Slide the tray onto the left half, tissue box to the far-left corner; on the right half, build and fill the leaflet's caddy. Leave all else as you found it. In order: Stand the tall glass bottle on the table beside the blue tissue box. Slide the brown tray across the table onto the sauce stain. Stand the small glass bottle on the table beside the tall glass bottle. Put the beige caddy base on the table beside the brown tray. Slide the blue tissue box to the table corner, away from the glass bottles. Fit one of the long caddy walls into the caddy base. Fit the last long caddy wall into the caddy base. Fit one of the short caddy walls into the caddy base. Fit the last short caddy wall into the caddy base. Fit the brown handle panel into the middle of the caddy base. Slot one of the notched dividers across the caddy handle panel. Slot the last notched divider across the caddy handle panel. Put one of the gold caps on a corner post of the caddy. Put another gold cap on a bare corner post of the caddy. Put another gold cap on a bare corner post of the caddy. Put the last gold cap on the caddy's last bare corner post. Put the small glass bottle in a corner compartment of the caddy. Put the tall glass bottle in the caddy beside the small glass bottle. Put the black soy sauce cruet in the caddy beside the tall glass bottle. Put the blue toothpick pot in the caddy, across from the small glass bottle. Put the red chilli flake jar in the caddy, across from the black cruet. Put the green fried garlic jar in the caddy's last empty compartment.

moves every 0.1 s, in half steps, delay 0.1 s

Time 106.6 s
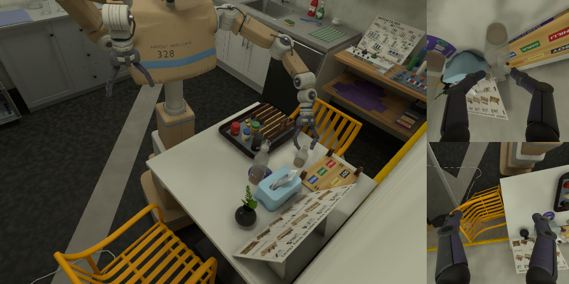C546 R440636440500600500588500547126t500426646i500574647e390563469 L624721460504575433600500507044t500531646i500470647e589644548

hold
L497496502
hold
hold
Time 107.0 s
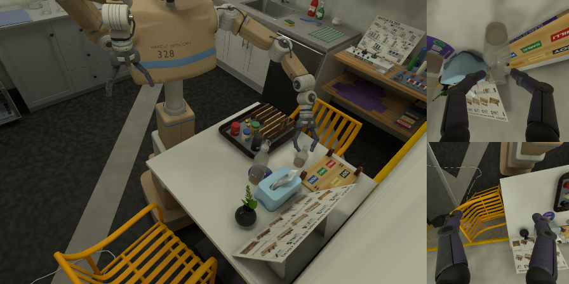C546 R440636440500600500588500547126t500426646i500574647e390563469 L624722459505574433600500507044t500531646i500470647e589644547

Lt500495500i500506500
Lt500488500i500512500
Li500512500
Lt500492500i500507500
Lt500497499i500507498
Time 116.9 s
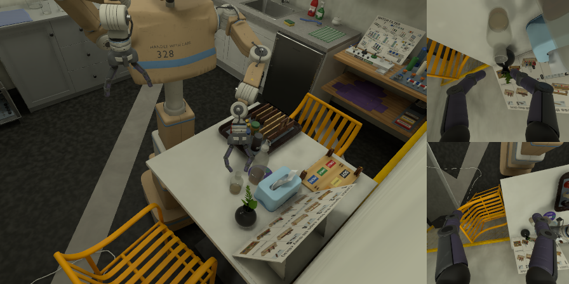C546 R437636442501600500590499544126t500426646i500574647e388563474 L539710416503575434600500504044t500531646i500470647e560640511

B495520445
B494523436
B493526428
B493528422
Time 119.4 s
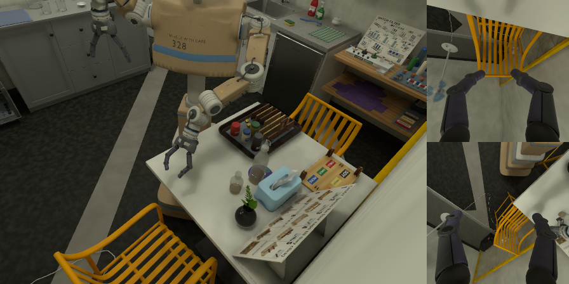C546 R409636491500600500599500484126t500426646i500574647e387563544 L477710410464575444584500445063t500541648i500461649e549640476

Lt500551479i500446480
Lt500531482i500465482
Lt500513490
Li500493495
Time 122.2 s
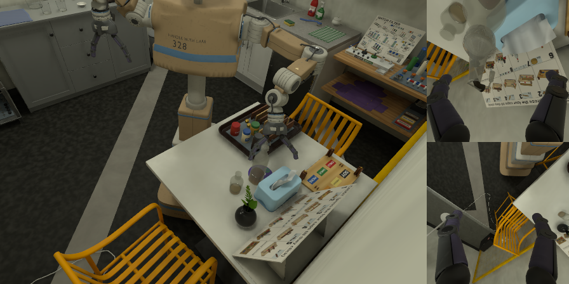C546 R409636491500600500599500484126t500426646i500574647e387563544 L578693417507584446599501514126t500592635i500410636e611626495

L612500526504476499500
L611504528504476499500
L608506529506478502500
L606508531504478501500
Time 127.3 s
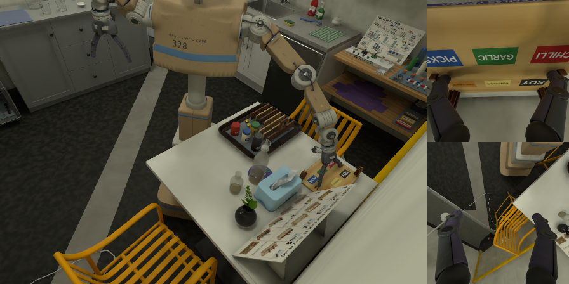C546 R410636491500600500599500484126t500426646i500574647e387563544 L657747439529590467575500566126t500594633i500406634e608652501

L499500504t500513489i500491494
L499500504t500514488i500489492
L501502504t500515487i500487490
Lt500516486i500485488
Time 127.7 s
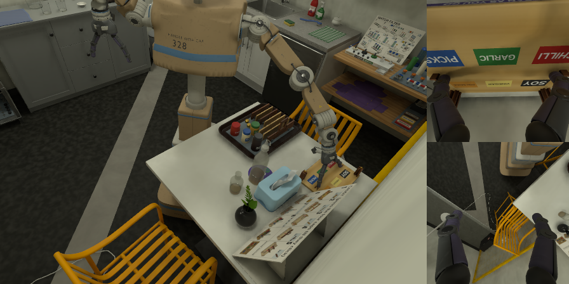C546 R409636491500600500599500484126t500426646i500574647e387563544 L657747439528590466576501565126t500595631i500407636e607654500

Lt500517485i500483485
L501502504503498499500t500517484i500481483
L502500505t500518483i500480481
L502488505t500519482i500478479
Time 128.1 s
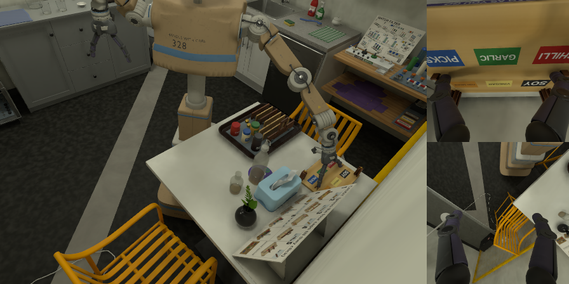C546 R409636491500600500599500484126t500426646i500574647e387563544 L657747439527590466576502565126t500595630i500407637e605655499

L501472504t500521481i500476476
L501452504t500521480i500475473
L497434503t500520480i500471470
L494418504t500520479i500468466
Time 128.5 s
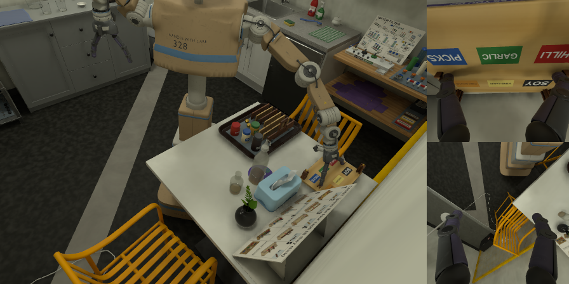C546 R410636491500600500599500484126t500426646i500574647e387563544 L658740439529590467575500566126t500598629i500411640e615645504

L490406503i500467463
L489398502t500521478i500467463
L487396500t500522477i500468464
L485394499t500523476i500469464
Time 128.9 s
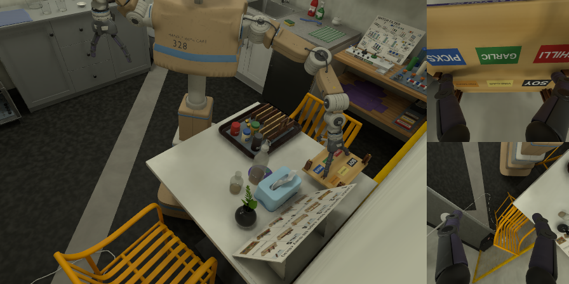C546 R409636491500600500599500484126t500426646i500574647e387563544 L656721439529590467575500566126t500597629i500409639e623634511

L479394499i500469465
L471392498i500470466
L465396496i500470467
L459400496i500471467
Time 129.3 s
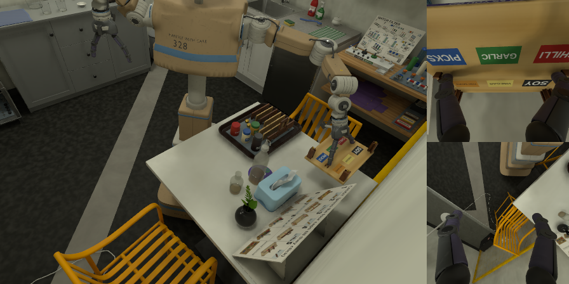C546 R410636491500600500599500484126t500426646i500574647e387563544 L651701439529590467575500566126t500597629i500410639e626626515

L453402496t500523476i500471468
L443408495i500472469
Re503500497 L434416494i500472469e488468475
Re503500497 L432430493i500473469e485454476
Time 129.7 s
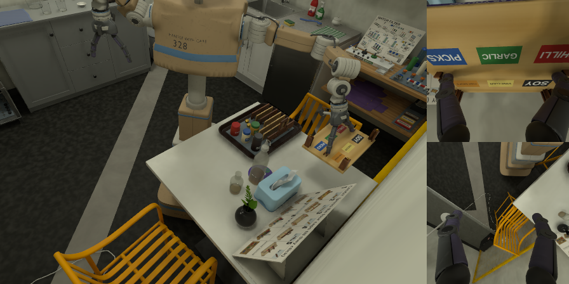C546 R410636491500600500599500484126t500426646i500574647e387563544 L641684437529590467575500566126t500598629i500410639e625621513

L432442495i500473470e481442474
L433450498t500522476i500474471e480440478
L422454500i500475471e474438476
L409460500t500522476i500475472e468438472
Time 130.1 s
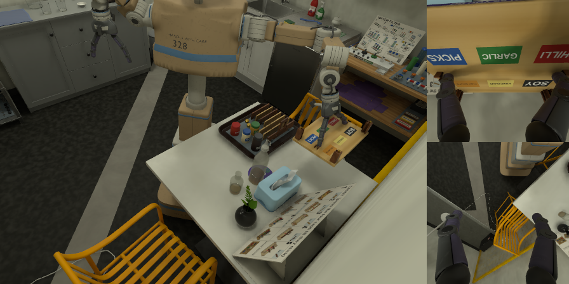C546 R410636491500600500599500484126t500426646i500574647e387563544 L626674436529590467575500566126t500598628i500411640e621610509

L400468501t500522476i500476472e462444468
L397476504t500522476i500476472e456450461
L394484505i500476472e452454460
L394490507i500476472e444452459
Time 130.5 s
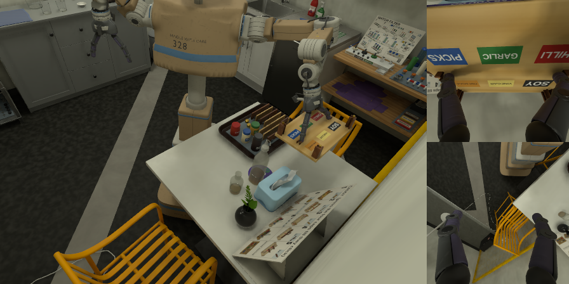C546 R409636491500600500599500484126t500426646i500574647e387563544 L606670436529590467575500566126t500599628i500412640e614599503

L393492509i500475472e437446463
L394490512i500476472e430450463
L395488514i500476472e425452465
L393490516t500522476i500476472e423462465
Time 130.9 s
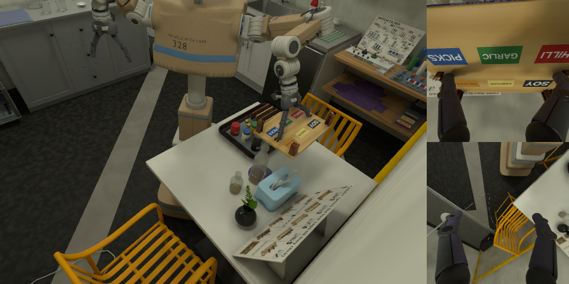C546 R410636491500600500599500484126t500426646i500574647e387563544 L586670438529590467575500566126t500599628i500411640e601589496

L394492518i500476472e416462468
L395492521t500522476i500476472e414466474
L395492523t500521477i500475472e413472476
L396492525i500475472e409472483
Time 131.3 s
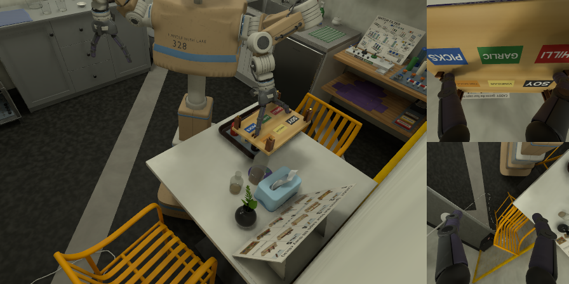C546 R409636491500600500599500484126t500426646i500574647e387563544 L565669441529590467575500567126t500599628i500412640e584582490

L397492528t500521477i500475472e404474490
L399492528i500475472e410484492
L401496529t500521477i500475472e414494491
L407504531t500521477i500475472
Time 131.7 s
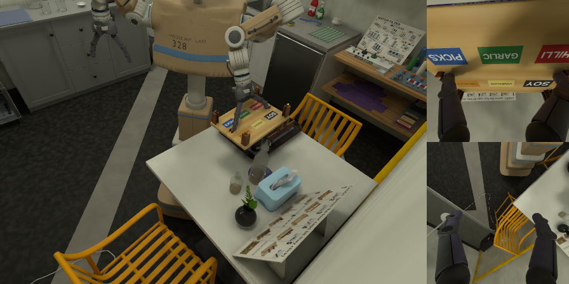C546 R409636491500600500599500484126t500426646i500574647e387563544 L544668446529590467575500566126t500599628i500412641e565578488

L415520530i500475472
L424538529t500521477i500475472
L436560526i500475472
L448572522t500521477i500475472
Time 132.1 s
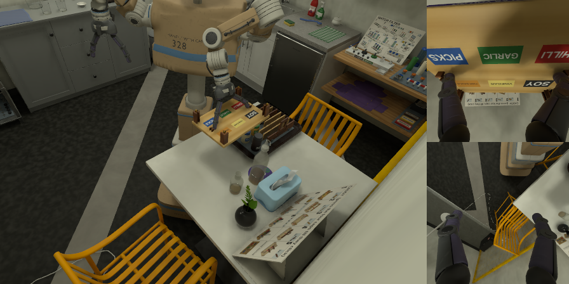C546 R409636491500600500599500484126t500426646i500574647e387563544 L527677451529590467575500566126t500599628i500412641e550584485

L457582519i500475472
L466590518i500475472e445564483
L474592514t500521477i500475472
L481592512i500475471
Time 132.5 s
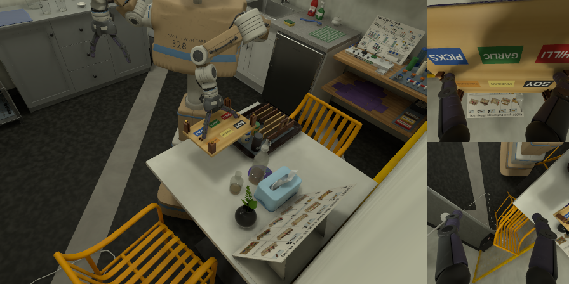C546 R409636491500600500599500484126t500426646i500574647e387563544 L520696454529590467575500566126t500599628i500412641e538597482

L485596512499500502500t500521477i500475471
L488594509i500475471e477588488
L492596506t500521477i500475471e489598488
L496594505i500475471e489596494
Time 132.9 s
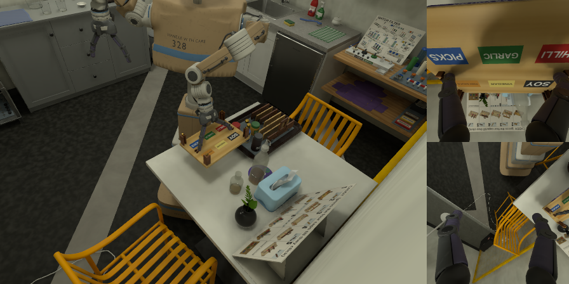C546 R409636491500600499599500484126t500426646i500574647e387563544 L516717456529590467574500567126t500600628i500412641e533615479

L501584504t500521477i500475471e494588500
L501572504i500474471e501576503
L503558503i500475471e505566504
L504544501i500474471e507554505
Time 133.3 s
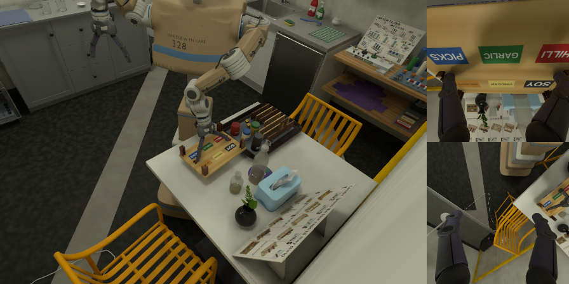C546 R409636491500600499599500484126t500426646i500574647e387563544 L515733456529590467575500567126t500600628i500413641e532632480

L504530501t500521477i500474471e502540505
L505522504i500475471e501528504
L503508503t500521477i500475471e501516503
Li500474471e504504499
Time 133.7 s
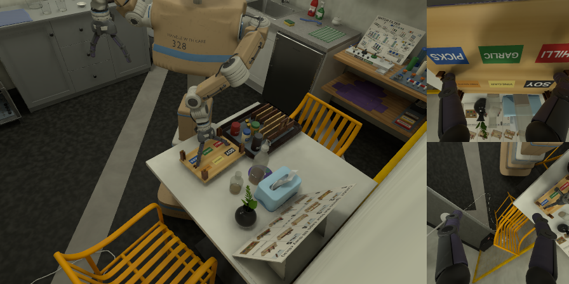C546 R409636491500600500599500484126t500426646i500574647e387563544 L516739456529590467575501567126t500600628i500413641e533638481

Lt500520477i500474471
Li500474471
Lt500520477i500474471
Li500475472
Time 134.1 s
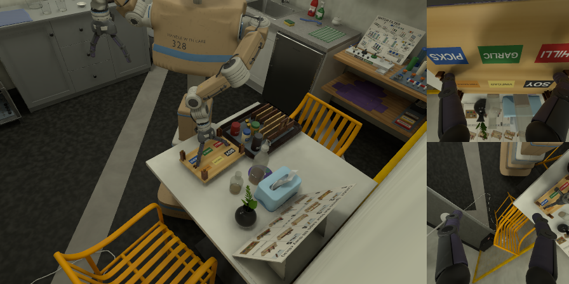C546 R409636491500600500599500484126t500426646i500574647e387563544 L516739456529590467575501566126t500599628i500412640e533638480

Li500475472
Lt500521478i500475472
Li500475472
Li500475472
L502498501i500475471
L501510498497502501500i500475471
